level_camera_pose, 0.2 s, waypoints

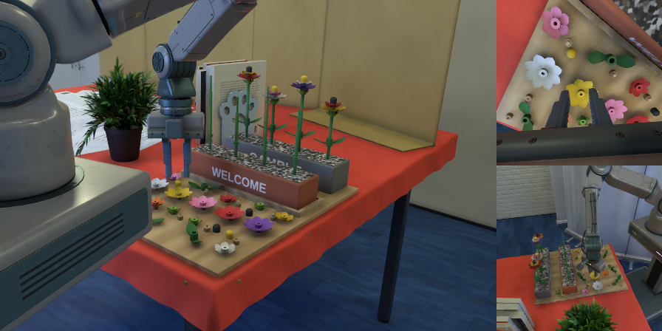R -132 376 976, 3 99 -10, 100 -3 2, 26. Base. Camera 442, 1 34 94, 100 -4 0
R467594494503599490600497502026 B500500500

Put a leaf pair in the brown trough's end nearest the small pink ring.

R475595466513593465595499531026 B501500500
